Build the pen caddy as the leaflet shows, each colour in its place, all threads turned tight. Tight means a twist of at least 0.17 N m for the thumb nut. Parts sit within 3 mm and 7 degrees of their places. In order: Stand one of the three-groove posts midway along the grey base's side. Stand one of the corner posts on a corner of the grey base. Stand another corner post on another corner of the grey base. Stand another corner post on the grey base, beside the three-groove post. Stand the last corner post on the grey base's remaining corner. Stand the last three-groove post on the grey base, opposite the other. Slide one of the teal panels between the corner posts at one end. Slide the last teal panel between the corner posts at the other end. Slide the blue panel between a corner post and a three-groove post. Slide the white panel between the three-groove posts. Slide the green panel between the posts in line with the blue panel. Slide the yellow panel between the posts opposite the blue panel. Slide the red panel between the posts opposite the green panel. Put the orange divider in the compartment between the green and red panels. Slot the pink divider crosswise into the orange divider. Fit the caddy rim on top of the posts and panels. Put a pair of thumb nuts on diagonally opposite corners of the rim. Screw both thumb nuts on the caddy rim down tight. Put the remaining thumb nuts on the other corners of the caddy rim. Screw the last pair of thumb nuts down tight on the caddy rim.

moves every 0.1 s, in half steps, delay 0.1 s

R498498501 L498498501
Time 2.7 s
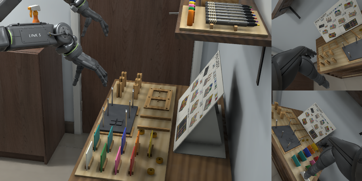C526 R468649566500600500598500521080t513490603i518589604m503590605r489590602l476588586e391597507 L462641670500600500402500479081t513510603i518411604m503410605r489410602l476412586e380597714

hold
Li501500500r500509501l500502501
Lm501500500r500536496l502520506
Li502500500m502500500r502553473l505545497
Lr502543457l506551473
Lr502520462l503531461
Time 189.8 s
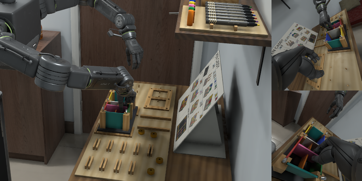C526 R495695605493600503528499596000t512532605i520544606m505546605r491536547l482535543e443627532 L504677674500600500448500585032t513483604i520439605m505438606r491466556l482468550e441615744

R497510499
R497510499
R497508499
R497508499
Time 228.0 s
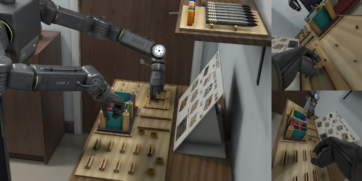C526 R487677557500600500574500567016t513525604i520554605m505553605r492533555l482533550e408616506 L529712668504600500512500599018t512476604i519446605m506446604r492467551l483467546e464645705

L474498505
L479498503499500503500t501490498i500506499m500504499r500500498
Lt501496499i500502499m500502499r500499500
L491498500501500502500t501500500i500499500m501500500r500500501l500500501
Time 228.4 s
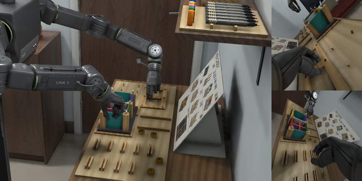C526 R487677558500600500574500567016t513525604i520554605m505553605r492533555l482533550e408616506 L526712669503600500511500599018t512476604i520446605m505446605r492467549l482467544e462645711

Lt500501500m500499500
Lt500501500i500498500m500498500
Lt500502500i500498500m500497500
Lt500503500i500497500m500496500
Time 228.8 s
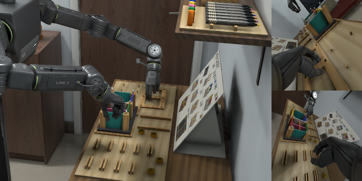C526 R487677557500600500574500567016t513525604i520554605m505553605r492533555l482533550e408616506 L525712669502600500511500599021t512478604i520445605m506445605r492467550l482467545e462645711

hold
Li500497500r500500502l500500501
Lm500499500l500500503
hold
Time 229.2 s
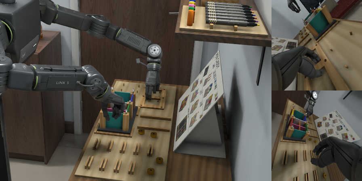C526 R487677557500600500574500567016t513525604i520554605m505553605r492533555l482533550e408616506 L525712669502600500511500599028t512481604i520441605m506441605r492467551l482467546e462645711

L501498502i500499500m500499500r500500502l500500503
L506498499
L513498499r500500502
L519496498l501500501
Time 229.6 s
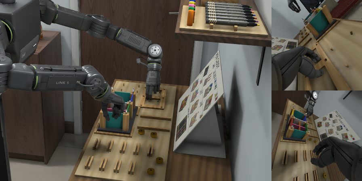C526 R487677558500600500574500567016t513525604i520554605m505553605r492533555l482533550e408616506 L526712669502600500511500599029t512481604i520440605m506440605r492467553l482467549e462645711

L519496498501500502500r500500502
L516496497
hold
L503498501500500500500
